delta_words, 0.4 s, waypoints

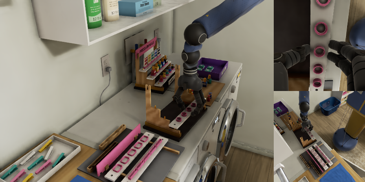R 219 642 1040, 2 100 -2, 81 -3 -59, 36, tips 0 -30 176, 15 28 178, -15 28 178. Camera 720, -2 46 89, 100 4 0

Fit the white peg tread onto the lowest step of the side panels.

R down 11 tipaway 0 close 15t500523492i500481494m500482495
